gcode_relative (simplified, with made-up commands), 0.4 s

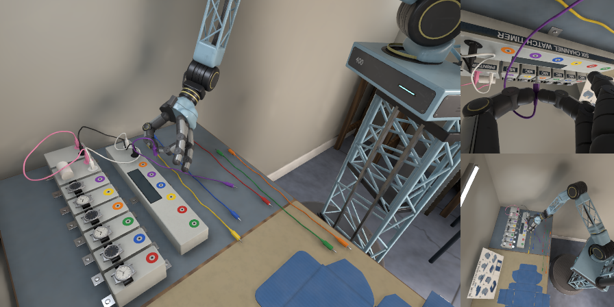R 793 19 124, 55 62 -56, -74 68 2, 4, tips 0 -16 158, 30 95 176, 0 11 161, -30 95 177. Base. Camera 756 662 612, -22 -76 -61, -97 21 9

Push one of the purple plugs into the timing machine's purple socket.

G91 G1 X11.9 Y9.7 Z-24.4 A-2.3 B-2.6 C4.3 S0.6
